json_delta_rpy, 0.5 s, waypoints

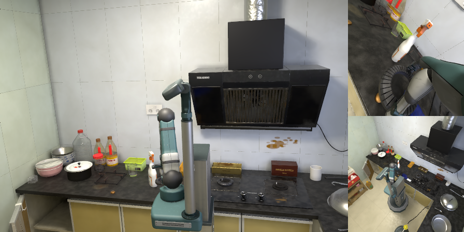R 204 -395 135, 0 0 -100, 31 -95 0, 96, tips 16 -22 118, 21 106 124, 4 106 126. Base. Camera -247 1450 1041, 18 -95 -23, -98 -18 -5

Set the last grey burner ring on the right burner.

{"arm": {"position": {"x": 0.3, "y": 0.1, "z": 0.6}, "rotation": {"roll": 0.0, "pitch": 0.1, "yaw": 0.0}, "thumb": {"thumb_x": -2.3, "thumb_y": 18.2, "thumb_z": 4.0}, "index": {"index_x": -1.2, "index_y": -30.9, "index_z": 4.9}, "middle": {"middle_x": 0.5, "middle_y": -16.5, "middle_z": 1.0}}, "base": {"forward": -6.3, "left": 0.0, "turn_left": -0.8}}
